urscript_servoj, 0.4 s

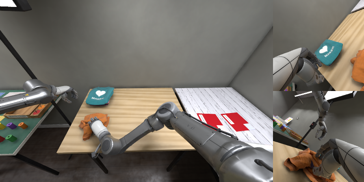R joints 66 4 -112 86 -31 -67 122, 501 276 61, 51 43 -74, 56 48 67, 33, tips 15 26 134, 25 76 135, 7 76 135, -12 76 131. L joints 46 83 -62 104 69 -32 20, 662 451 163, 9 0 -100, -92 38 -8, 28, tips 15 -29 135, 25 -73 136, 7 -73 136, -12 -73 131. Torso joints 749. Base. Camera 140 1 677, 76 -2 -65, -3 -100 0
servoj([1.1489, 0.0705, -1.9630, 1.4933, -0.5486, -1.1697, 2.1223]) # right
rq_move(173) # right
set_thumb([0.015, 0.026, 0.134]) # right
set_index([0.025, 0.076, 0.135]) # right
set_middle([0.007, 0.076, 0.135]) # right
set_ring([-0.012, 0.076, 0.131]) # right
servoj([0.8020, 1.4464, -1.0892, 1.8193, 1.2007, -0.5526, 0.3484]) # left
rq_move(187) # left
set_thumb([0.015, -0.029, 0.135]) # left
set_index([0.025, -0.073, 0.136]) # left
set_middle([0.007, -0.073, 0.136]) # left
set_ring([-0.012, -0.073, 0.131]) # left
set_torso([0.749])
set_base([0.000, 0.000, 0.0000])

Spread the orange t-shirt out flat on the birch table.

servoj([1.1516, 0.0511, -1.9504, 1.4369, -0.5455, -1.1294, 2.1337]) # right
set_index([0.025, 0.075, 0.135]) # right
set_middle([0.007, 0.075, 0.135]) # right
set_index([0.025, -0.072, 0.135]) # left
set_middle([0.007, -0.072, 0.135]) # left
